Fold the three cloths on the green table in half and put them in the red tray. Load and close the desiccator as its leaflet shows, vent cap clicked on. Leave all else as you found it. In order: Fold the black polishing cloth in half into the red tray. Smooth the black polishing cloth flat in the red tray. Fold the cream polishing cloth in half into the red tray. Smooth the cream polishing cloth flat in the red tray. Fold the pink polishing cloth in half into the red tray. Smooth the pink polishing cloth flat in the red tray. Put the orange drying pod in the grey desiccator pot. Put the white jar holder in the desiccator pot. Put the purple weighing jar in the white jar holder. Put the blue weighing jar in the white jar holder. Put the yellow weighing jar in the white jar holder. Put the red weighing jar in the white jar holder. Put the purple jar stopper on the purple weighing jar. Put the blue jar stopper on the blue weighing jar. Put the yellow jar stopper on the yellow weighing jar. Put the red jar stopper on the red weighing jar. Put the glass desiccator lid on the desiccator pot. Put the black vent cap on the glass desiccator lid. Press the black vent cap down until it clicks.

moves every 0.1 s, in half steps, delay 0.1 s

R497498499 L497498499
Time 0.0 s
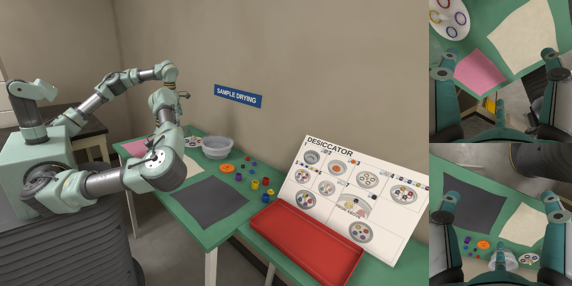C526 R458608424500600500446500584142t500418647i571541647m429541647e470573360 L446595517500600500554500416142t500582647i571459647m429459647e377553517

B501497501
B503489503
B506478505
B509467508
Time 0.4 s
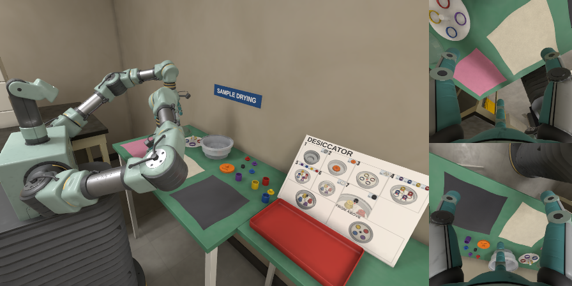C526 R459608424500600500446500584142t500418647i571541647m429541647e471573359 L447595516500600499554499416142t500582647i571459647m429459647e378553516

B512457510
B515448512
B517441513
B518436515
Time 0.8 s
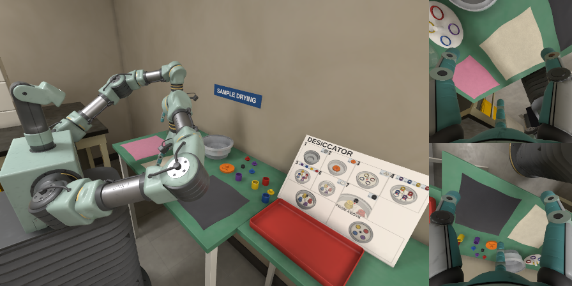C526 R474608414500600500443500582142t500418647i571541647m429541647e485574351 L459595506500600500557500418142t500582647i571459647m429459647e389553505

B519433516
B519431516
B519432516
B519435516
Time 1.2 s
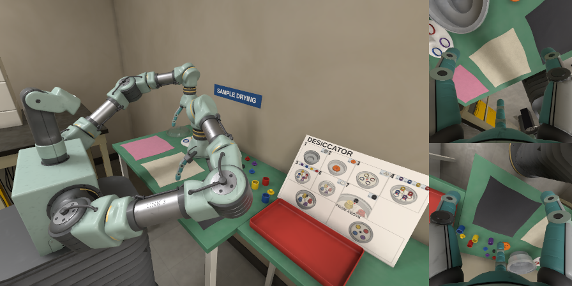C526 R495608401500600500440500580142t500418647i571541647m429541647e509573339 L476595492500600500560500420142t500582647i571459647m429459647e405553489

B518440514
B515446513
B512454511
B510463509
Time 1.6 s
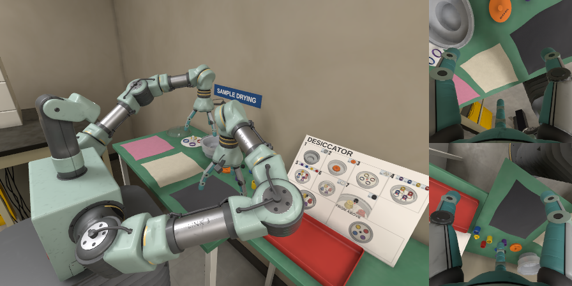C526 R515608390499600500437500577142t500418647i571541647m429541647e531573329 L492595480500600500564500423142t500582647i571459647m429459647e421553474

B507474506
B504485503
hold
hold
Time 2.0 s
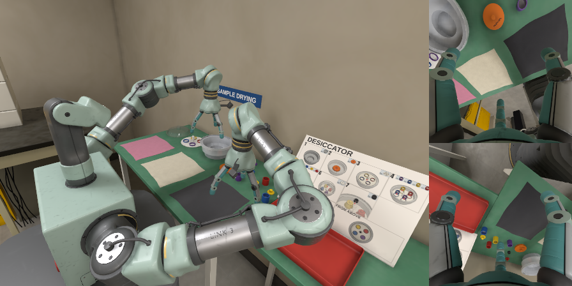C526 R522608386499600500435500576142t500418647i571541647m429541647e542573324 L498595476500600500565500424142t500582647i571459647m429459647e428553467

hold
hold
hold
hold
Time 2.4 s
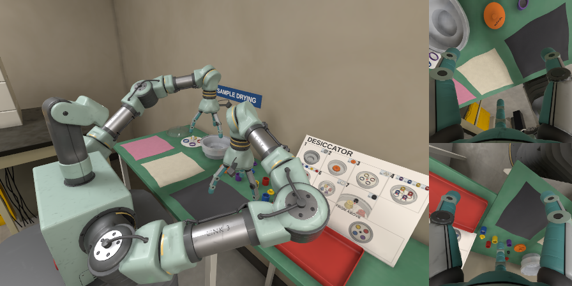C526 R521608386500600500435500576142t500418647i571541647m429541647e542573324 L497595476500600500565500424142t500582647i571459647m429459647e429553467

hold
hold
hold
R496498500t500507500i494496500m506496500 L495500498500496500500t500492500i493504500m507504500
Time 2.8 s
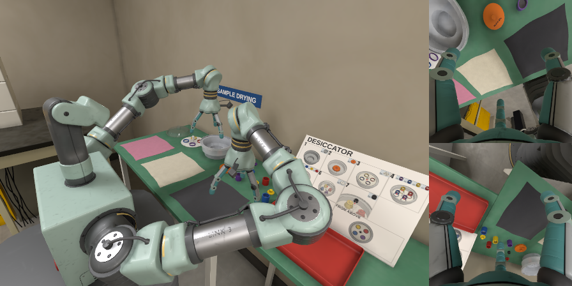C526 R522608386500600500435500576142t500418647i571541647m429541647e542574324 L497595476500600500565500424142t500582647i571459647m429459647e429553467

R498502501t500512500i490494500m510494500 L495502496500490500500t500488500i489506500m511506500
R497506504t500511500i490494500m510494500 L494508494500482500500t500489500i490506500m510506500
R498508505t500509499i491495499m509495499 L492512491500472500500t500491500i491505500m509505500
R497510506t500506500i491495500m509495500 L490518490500464500500t500494500i490506500m510506500
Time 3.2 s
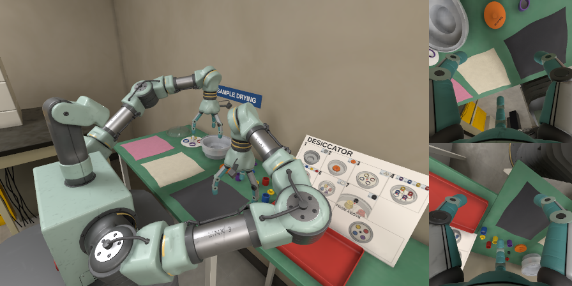C526 R522609387500600500435500576124t500430647i561535647m439535647e542574324 L497596475500600500570500429124t500570647i560465647m440465647e429553467

R495512507t500505500i490495500m510495500 L487522489500458500500t500495500i490506500m510506500
R496514509t500506500i490494500m510494500 L489522488500454500500t500495500i491505500m509505500
R496514509t500507500i490494500m510494500 L489522488500454500500t500493500i490506500m510506500
R496516509t500508500i490494500m510494500 L488522486499454498500t500492500i490506500m510506500
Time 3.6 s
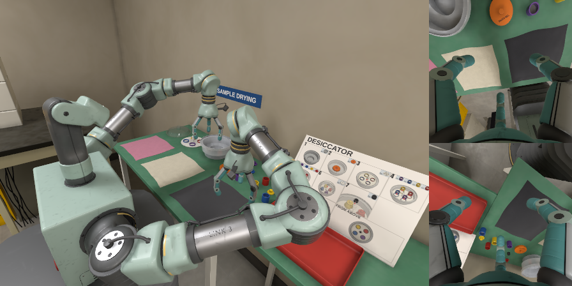C526 R521611388500600500435500576102t500437647i549528647m451528647e543576325 L495600474500600500586500449102t500563647i549471647m451471647e427555470

R496516509t500508500i490494500m510494500 L488522486499454498500t500492500i490506500m510506500
R496514509t500508500i491495500m509495500 L488522486500454500500t500492500i491505500m509505500
R496514509t500508500i496498500m504498500 L489520488500454500500t500492500i496502500m504502500
R498514508t500509500i496498500m504498500 L488522486500454500500t500491500i496502500m504502500
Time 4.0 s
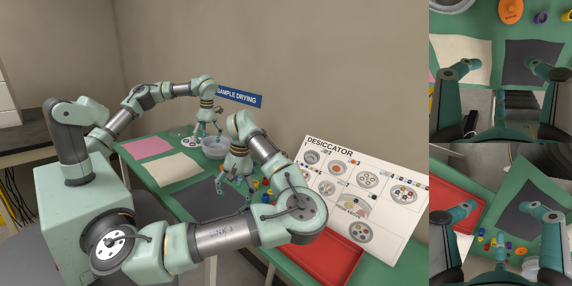C526 R521615390500600500435500576079t500447647i538522647m462522647e543578327 L494604471500600500597500475078t500553647i538478647m462478647e424558474

R498516508t500511500 L488522486500454500500t500490500
R498514508t500505499i490494498m510494498 L488522486500454500500t500498500i494504499m506504499
R496514509t500502500i499499500m501499500 L489522488500454500500t500490498i484510496m516510496
R498514508t500506499i494496499m506496499 L489522488500454500500t500496499i497502499m503502499
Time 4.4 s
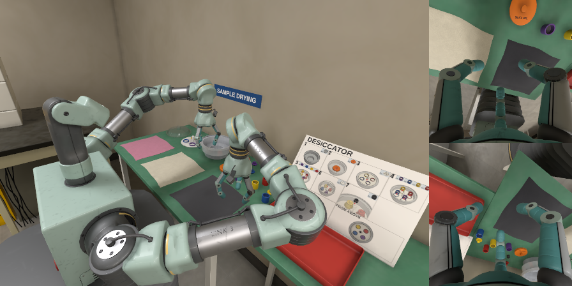C526 R521618392500600500435500576063t500457646i533519646m467519646e544580329 L492608469500600500600500504066t500545647i534480647m466480647e423561476

R496514509t500502501i504502501m496502501 L490522487500454500500t500497500i504497501m496497501
R497516506t500502500 L489522485500454500500
R495516507 L489520485500454500500
R497516506 L488522486500454500500i502499500m498499500
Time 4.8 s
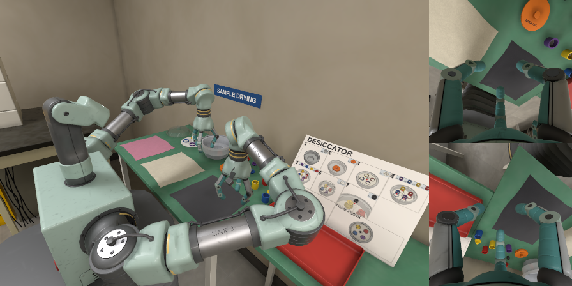C526 R521621393500600500436500576064t500459647i534520647m466520647e544582330 L491613467500600500595500532064t500541647i534480647m466480647e422565479

R498514508 L489522488500454500500
R498514508 L489522488499454498500
R496514509 L489522488499454498500
R496516509 L489522488500454500500e502532512
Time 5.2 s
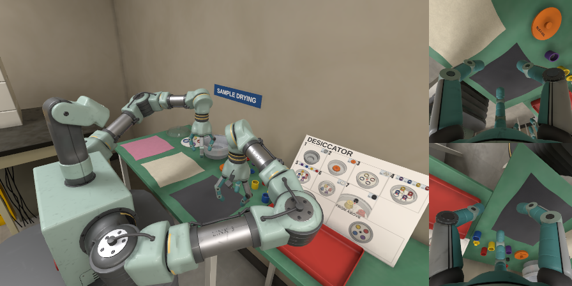C526 R521624395500600500435500576066t500459646i535520647m465520647e544584332 L489617465500600500582500557065t500541647i535480647m465480647e421568481

R498518508 L489524488500454500500
R498520508 L489526485500454500500
R498520508 L489528485500454500500
R496520509 L489526485500454500500
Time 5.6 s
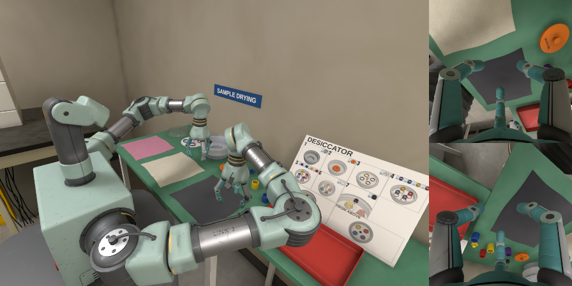C526 R521628397500600500435500576066t500459646i536520647m464520647e545586333 L487622463501600500563500578065t500541647i535480647m465480647e420574483

R498518508 L488526486500454500500
R498518508 L488526486500454500500
R498520508 L488528486500454500500
R496520509 L490526487500454500500
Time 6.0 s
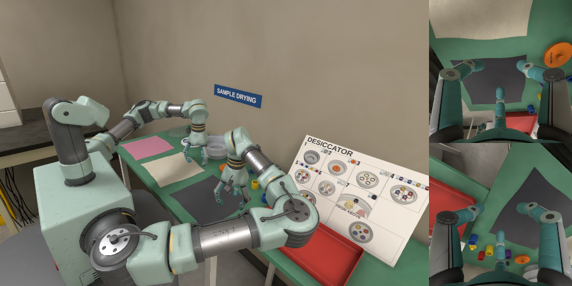C526 R521631398500600500435500576066t500459646i536520647m464520647e545589335 L485627461500600500538500592065t500541647i535480647m465480647e420578485

R496520509 L490526487500454500500
R496518509 L490526487500454500500
R498520508 L488528486500454500500
R498520508 L488526486500454500500
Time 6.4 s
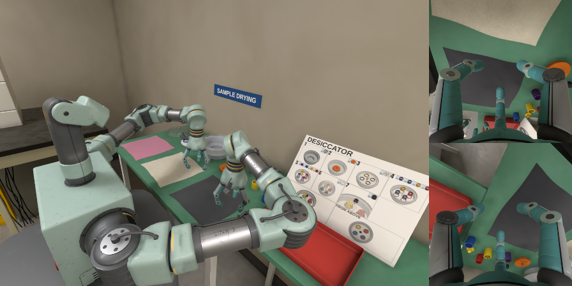C526 R520635400500600500435500576066t500459646i536520647m464520647e545591336 L484632459500600500510500599065t500541647i535480647m465480647e420583486

R498520508 L488526486500454500500
R498518508 L490526487499454498500
R498520508 L489528488499454498500
R498520508 L489526488500454500500
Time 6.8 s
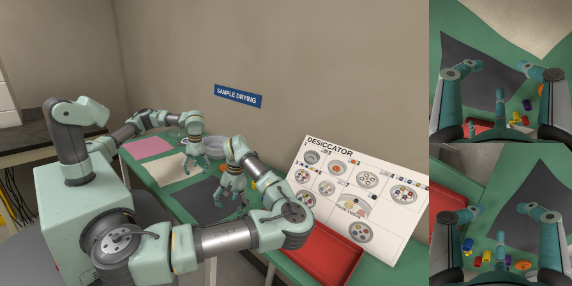C526 R520639402500600500435500576066t500459646i536520647m464520647e545594338 L482637457501600500482500598065t500541647i535480647m465480647e420588488

R498520508 L488526486498456501500
R498518508 L489526485498454501500
R498520508 L489526485500456500500
R497518506 L491524489500458500500
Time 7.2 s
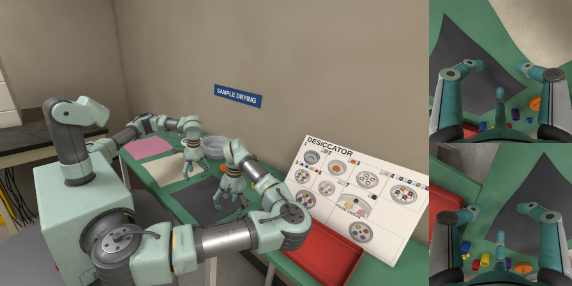C526 R520643404500600500435500576066t500459646i536520647m464520647e545597339 L480642455500600500455500589065t500541647i535480647m465480647e420594488

R497516506 L491522489500464500500
R497510504 L493516492500472500500
R497506502 L494508494500482500500
hold
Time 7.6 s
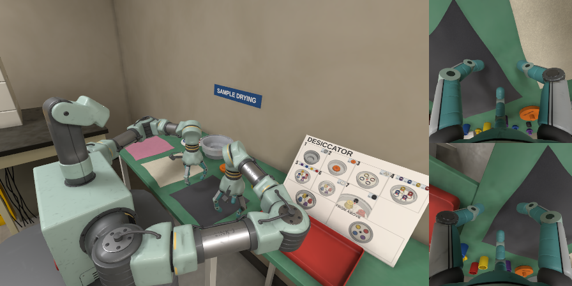C526 R520646405500600500435500576066t500459646i536520647m464520647e545599340 L479647453500600500437500578065t500541647i535480647m465480647e420599489

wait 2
L499498498
hold
R499496498 L498498497
hold
L498496497
R496496497
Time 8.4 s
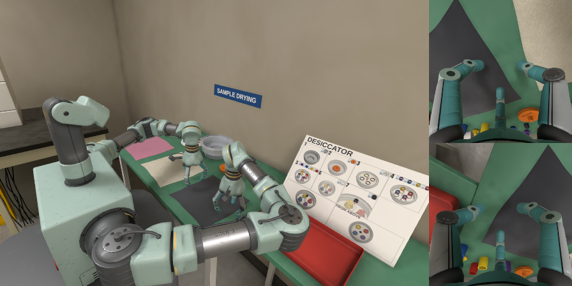C526 R520646405500600500435500576066t500459646i536520647m464520647e545599340 L479647453500600500435500576065t500541647i535480647m465480647e420600489

hold
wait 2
R499500498 L497498499
R500502500 L497500499
R500506500500498500500 L497504499500498500500
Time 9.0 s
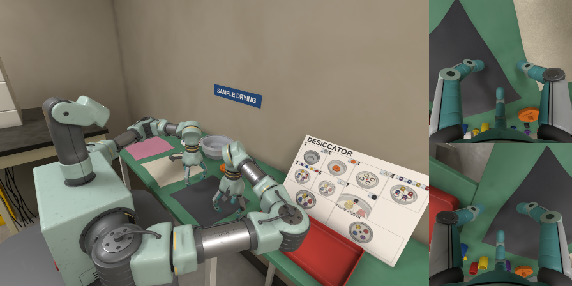C526 R520646405500600500435500576066t500459646i536520647m464520647e545599340 L479647453500600500435500576065t500541647i535480647m465480647e420600489

R500508500 L499508498
R500512500 L500514500
R500516500501500497500 L500516500
R502516499 L500516500
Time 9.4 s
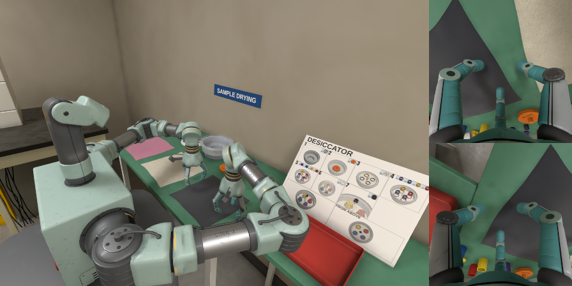C526 R520648405500600500435500576066t500459646i536520647m464520647e545600340 L479648453500600500435500576065t500541647i535480647m465480647e420601489

R500514500 L499512498
R500508500 L499508498
R499504498
R499500498
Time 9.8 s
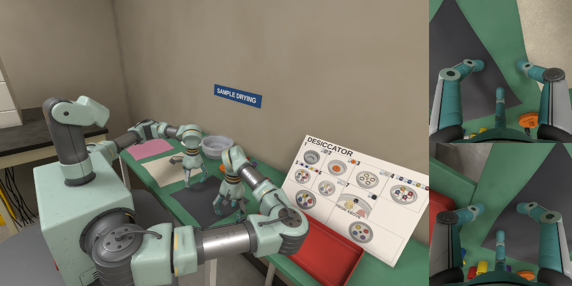C526 R520651405501600500435500576066t500459646i536520647m464520647e545602340 L479651453500600500435500576065t500541647i535480647m465480647e420603489

hold
L499498498
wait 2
R499500498
R497502499 L499502498
R497504499 L499504498
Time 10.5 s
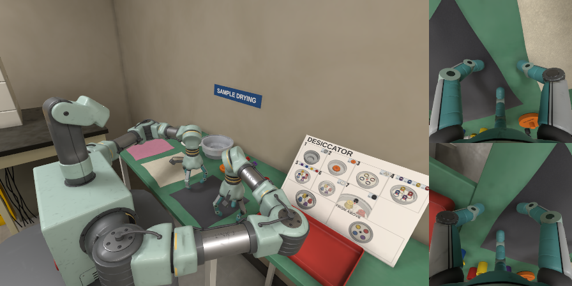C526 R520651405501600500435500576066t500459646i536520647m464520647e545602340 L479651453500600500435500576065t500541647i535480647m465480647e420603489

R497504499 L497506499
R499506498 L497504499
hold
Ri501501500
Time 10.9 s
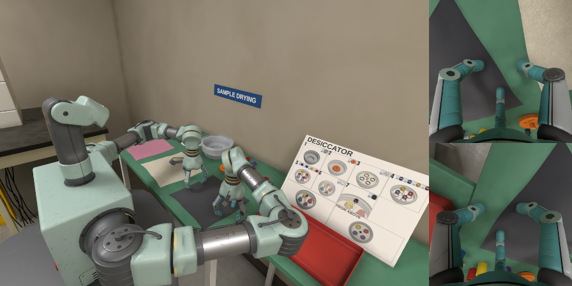C526 R520652405501600500435500576065t500459646i535520646m464520647e545603340 L479652453500600500435500576066t500541647i535480646m465480646e420603489

R500504500
hold
Ri501502501m500501500 Li501500501
hold
Ri500502501
hold
Rm500501500
Rt500505500i496499501m504498500 L499504498t500495500i496502500m504502500
R497502499i496498500
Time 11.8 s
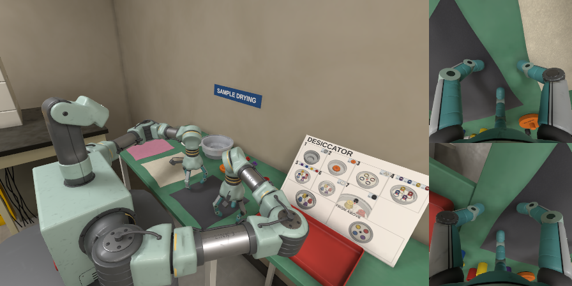C526 R520652405500600500435500576066t500460646i536520646m465520647e545603340 L479652453500600499435501576065t500541647i535480647m465480646e420604489

R497504502t500505500 L501504497t500495500
R497504502t500505500i495498500m504498500 L501504497t500495500i495502500m505502500
R497504502t500505500m504498500 L501504497t500495500
R497504502t500505500m505498500 L500504496t500495500i499499500m501499500
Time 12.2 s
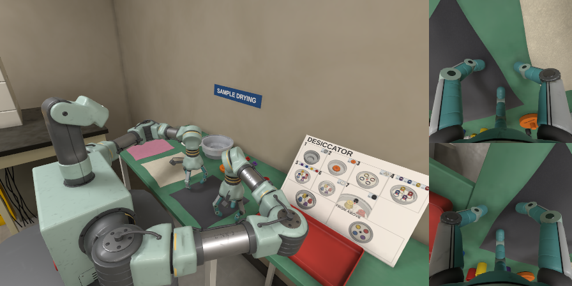C526 R520652406500600500435500576058t500466646i535518646m467518647e545603341 L480652452500600499435501576059t500534647i535482647m466482647e420604489

R497504502t500505500m505498500 L500506496t500495500
R497504504t500505500i495500500m505498500 L502506495t500495500
R497504504t500505500m505498500 Lt500495500
R497504502t500505500i499503500m506499500 L502504495t500495500
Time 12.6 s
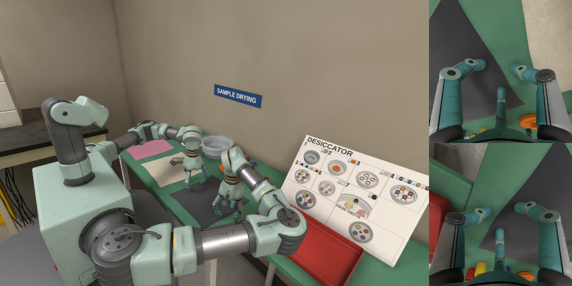C526 R520652406500600500435500576050t500472646i534516646m470515647e545603341 L480652452500600500435501576054t500528647i535483646m466483646e421604488

R497504502t500505500m506499500 L502504495t500495500
R494504501t500505500 L503504494t500494500
R494504501t500505500m506499499 L503504494t500494500
Rt500505500m507500499 L503504494t500493499
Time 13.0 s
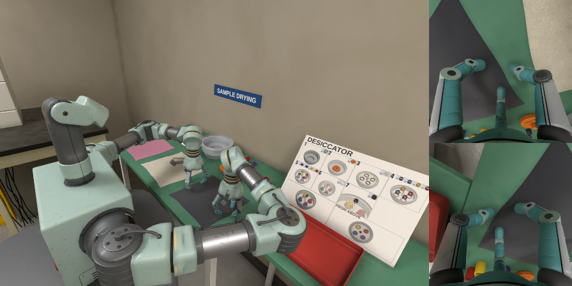C526 R519652407501600501435500576044t500478646i533517646m472513647e544603342 L480652452500600500435500576052t500526648i534482646m466482646e421603488

R494502501t500504500m507500500 L503506494t500492499
Rt500505500 L503504494t500492499
R494502501t500505500m506499500 L503504494t500494500
Rt500505500m506499500 L503504494t500494500
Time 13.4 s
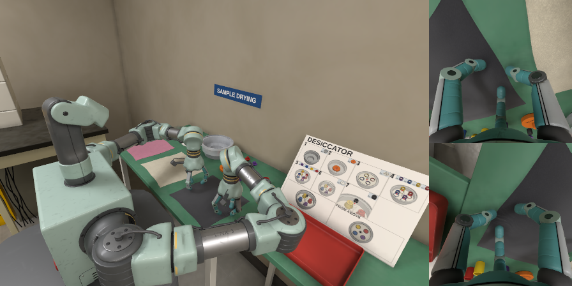C526 R519652408501600501435500576038t500484646i533518646m475511647e544603343 L481652451500600500435500576046t500518647i534483646m467483646e422603488

R493504499t500505500m507500500 L502504492t500494500
R493504499t500505500m507500500 Lt500492499
R493504499t500505500m503502499 L502504492t500492499
R493504499t500505500 L503504494t500492499
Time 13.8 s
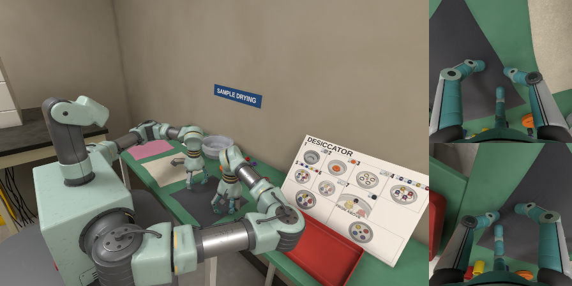C526 R519652408501600501435500576032t500490647i533518646m477509647e544603343 L481652451500600500435500576045t500514648i534481646m467481646e423603488

R493504499t500505500 L503504494t500493499
R494504501t500505500 L503506494t500493499
R494506501t500506500 Lt500493499
Rt500506497i494497499m506497498 Lt500493499
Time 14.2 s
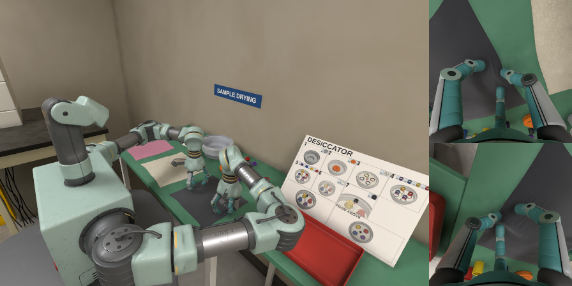C526 R518652408501600500435500576029t500494648i532518646m479512646e544603344 L482652450500600500435500576041t500509648i534481646m467481646e423603487

Rt500516490i480489494m518490491 L501504497t500493499
R497506502t500523483i469482486m528484482 Lt500494497i493503499m506504499
Rt500521485i469483485m526485482 L501506497t500485491i480511494m520511494
R499502498i481489490m524484484 Lt500479484i469518486m531518486
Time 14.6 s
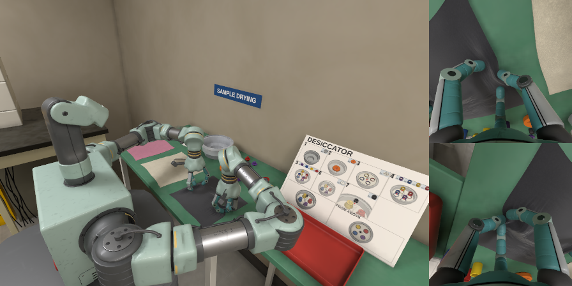C526 R518653409501600500435501576006t500503643i512507639m487509643e544603344 L482652450500600500435500576035t500501646i533482646m468482646e424603487

Rt500519487i490494495m524484484 Lt500480485i469518484m531518484
R496502497i490494495 L496500497t500486491i480512489m521513489
R497504499t500519487i489494494m525483483
Rt500520486 L497500499i481512490m520513489
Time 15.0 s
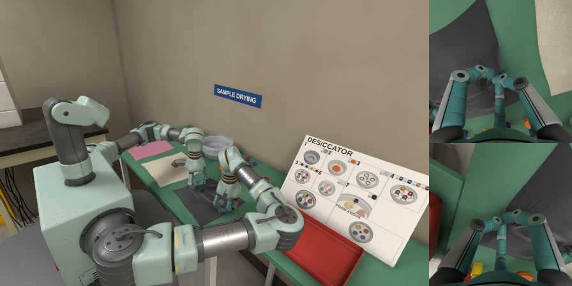C526 R518653408501600500435500576005t500503643i510506639m487510643e544603344 L482653450500600500435500576016t500490640i516490641m484489642e424604487

Ri488493493 Li481512489m520514488
Rm526482482 Li480513488
Lt500487489m521514487
Ri488493492
hold
R497504499t500520485 L497500499
R497500499 L497496499
R497496499 L497492499
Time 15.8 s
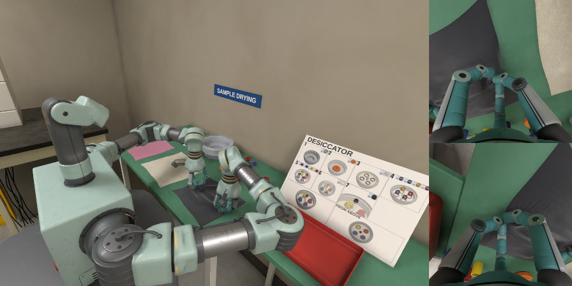C526 R518653408501600500435500576005t500504644i510506640m488510644e544603344 L482653450500600500435500576015t500491641i515491643m484489643e424604487

R497490499 L496488500i480512487
R497484499 L497482499
R496478497 L497478499
R498474497499498503500i487492492 L499474498
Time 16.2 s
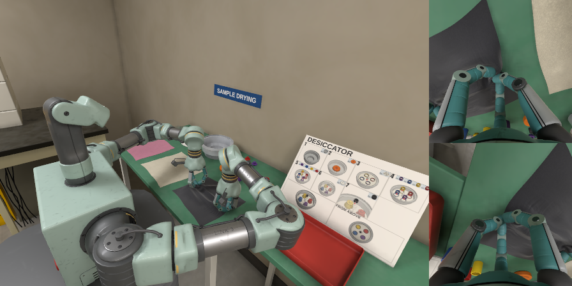C526 R518651409501600500435500576005t500504644i510506640m488510644e544603344 L482651450500600500435500576014t500491641i515491643m484490643e424603487

R499476498 L499476498
R499480498 L499480498
R497486499m527482481 L499486498t500486489
R497488499 L497490499
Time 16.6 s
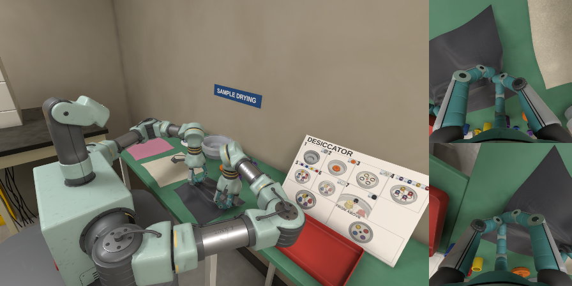C526 R518648408499600500434500575005t500504644i510506640m488510644e544600344 L482647450500600500435500576015t500491641i515490643m484490643e424600487

L497492499
hold
Rm527482480
L499498498
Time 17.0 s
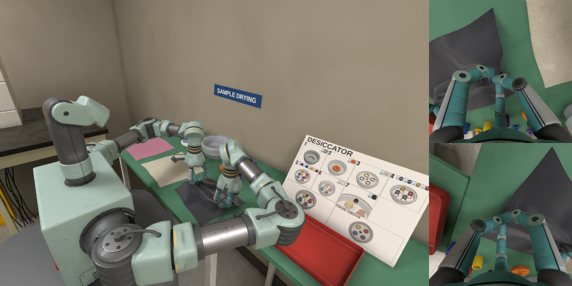C526 R518647408499600500434500575005t500503644i510506640m488510644e544599345 L482646450500600500435500576015t500491642i515490643m484491643e424599487

R499498498
Lt500497497i484508490m513505492
Lt500502502m509502495
Li486504492
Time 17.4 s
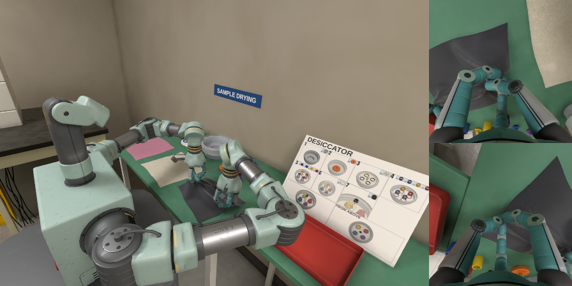C526 R518647408499600500434500575005t500503644i510506640m488510644e544599345 L482646450500600500435500576009t500478631i509499639m494501636e424599487

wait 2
Lm511501495
hold
R499496498 L499496498
R499494498 L499494498
R499488498 L497490499i485503491
R499484498 L497486499
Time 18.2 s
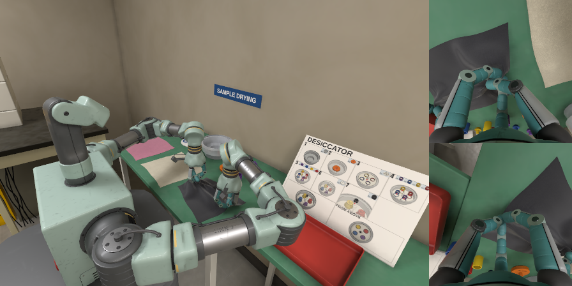C526 R518647408499600500434500575005t500503644i510506640m488510644e544599344 L482646450500600500435500576008t500479632i509500639m494502637e424599487

R499480498502502499500 L497480499
R496478497 L499476498
R498474497 L499476498
R499474498499500498500 L499476498501500502500
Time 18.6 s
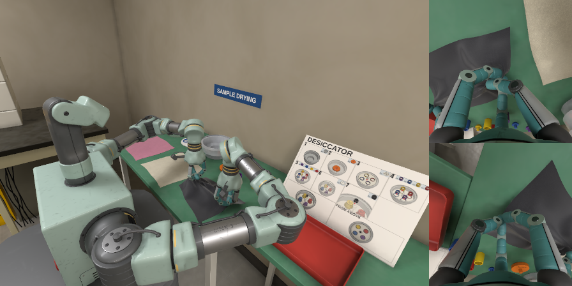C526 R518643408500600500435500576005t500503644i510506640m488510644e544597344 L482643450500600500435500576008t500479632i509500639m494502637e424597487

R499474498 L499476498
R499476498 L499476498
R499478498 L499478498
R499480498 L499482498
